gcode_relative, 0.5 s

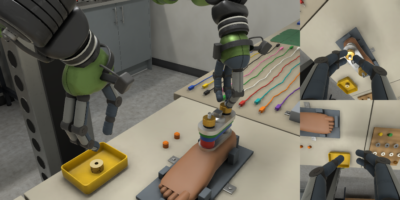R 528 -265 192, 0 0 -100, 15 -99 0, 28, tips 0 -23 146, 12 22 147, -12 23 146. L 615 39 162, -4 3 -100, 76 -65 -5, 13, tips 0 15 146, 12 -14 147, -12 -14 147. Base. Camera 865 -500 464, -60 65 -47, 75 66 -4

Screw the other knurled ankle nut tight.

T1 G91 G1 X-0.3 Y0.1 Z0.2 A0.0 B0.0 C0.0 S27.9
T2 G91 G1 X-0.8 Y-0.7 Z-9.6 A0.4 B0.9 C-13.7 S13.4
